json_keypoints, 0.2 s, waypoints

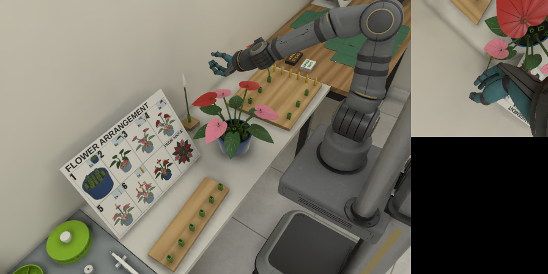R 552 -13 328, 99 -7 9, 10 11 -99, 17, tips 12 24 104, 18 54 106, 3 54 105. Base. Camera -40 738 980, 45 -51 -74, -79 -60 -7
{"arm": {"points": [432.4, -4.0, 317.4, 549.8, -14.5, 346.6, 553.4, -10.5, 309.5], "thumb": [12.4, 24.1, 104.1], "index": [17.8, 54.3, 105.5], "middle": [3.4, 54.0, 104.8]}, "base": [0.0, 0.0, 0.000]}

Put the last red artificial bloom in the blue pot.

{"arm": {"points": [441.0, -57.5, 309.6, 558.0, -63.9, 341.6, 562.4, -59.8, 304.8], "thumb": [12.5, 24.7, 103.5], "middle": [3.4, 53.6, 104.4]}}
